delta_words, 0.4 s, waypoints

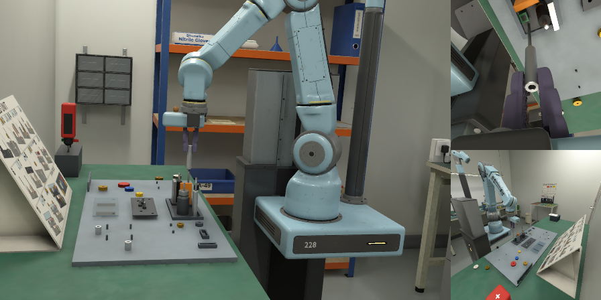R -72 222 1247, 0 100 0, -100 0 -5, 11. Base. Camera 383, 1 18 98, 100 -6 0

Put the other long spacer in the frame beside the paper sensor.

R down 34 close 5 B500500500
